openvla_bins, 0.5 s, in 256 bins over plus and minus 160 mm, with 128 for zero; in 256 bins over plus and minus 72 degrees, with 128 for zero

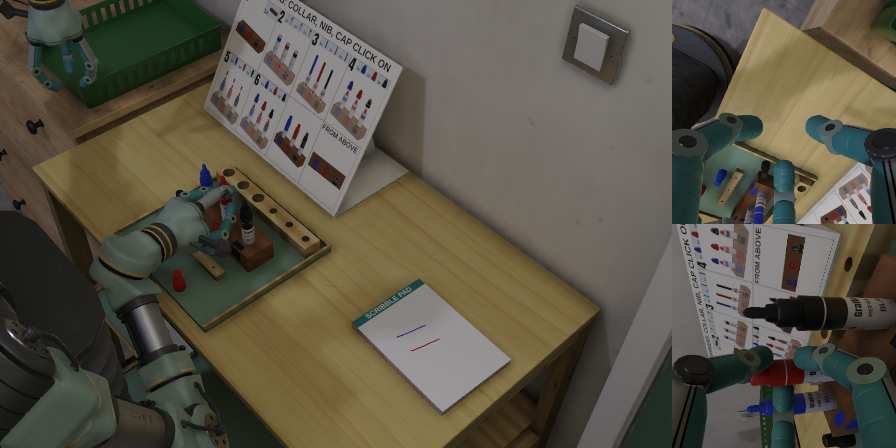R -185 -43 1358, 54 -44 72, -47 55 69, 22, tips 0 -18 145, 15 9 146, -19 11 146. L -465 -256 1413, -1 69 72, -19 -71 68, 40, tips 0 28 147, 24 -14 146, -24 -14 147. Base. Camera 1065, 1 -69 -72

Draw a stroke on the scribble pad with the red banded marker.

128 133 133 128 128 128 49 129 121 130 132 129 129 117 136 132 128 128 128 128 128 128 71 128 128 128 128 128 128 128 128 128 128 128 128
